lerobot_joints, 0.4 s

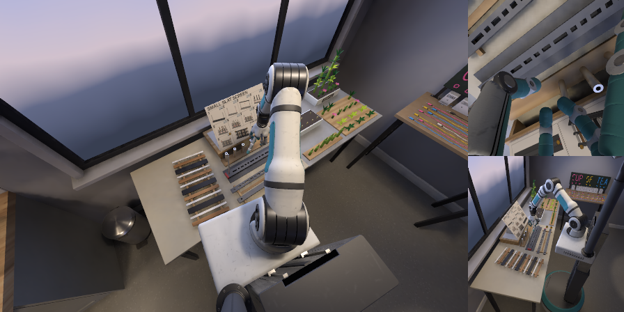R joints 27 53 94 0 34 -37, 560 -256 165, 0 0 -100, 98 18 0, 31, tips 0 -24 147, 111 -36 131, 14 19 146, -14 19 146, -112 -36 130. Torso joints 861. Base. Camera 8 157 1015, 50 -22 -83, -41 -91 0
{"j1.pos": 27.2, "j2.pos": 52.5, "j3.pos": 93.8, "j4.pos": -0.3, "j5.pos": 33.7, "j6.pos": -37.3, "grip.pos": 20, "thumb_x.pos": 0.0, "thumb_y.pos": -23.7, "thumb_z.pos": 146.9, "index_x.pos": 110.6, "index_y.pos": -36.0, "index_z.pos": 131.3, "middle_x.pos": 13.8, "middle_y.pos": 18.7, "middle_z.pos": 146.4, "ring_x.pos": -13.9, "ring_y.pos": 18.9, "ring_z.pos": 146.4, "little_x.pos": -111.9, "little_y.pos": -36.3, "little_z.pos": 129.8, "t1.pos": 861.5, "forward.pos": 0.0, "left.pos": 0.0, "turn_left.pos": 0.0}

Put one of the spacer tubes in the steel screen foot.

{"j1.pos": 23.9, "j2.pos": 57.8, "j3.pos": 83.4, "j4.pos": 0.0, "j5.pos": 38.6, "j6.pos": -34.4, "grip.pos": 20, "thumb_x.pos": 0.0, "thumb_y.pos": -23.8, "thumb_z.pos": 147.0, "index_x.pos": 113.7, "index_y.pos": -37.0, "index_z.pos": 128.2, "middle_x.pos": 13.7, "middle_y.pos": 18.7, "middle_z.pos": 146.1, "ring_x.pos": -14.1, "ring_y.pos": 19.0, "ring_z.pos": 146.4, "little_x.pos": -112.4, "little_y.pos": -36.5, "little_z.pos": 129.8, "t1.pos": 861.5, "forward.pos": -0.1, "left.pos": 0.0, "turn_left.pos": 0.0}
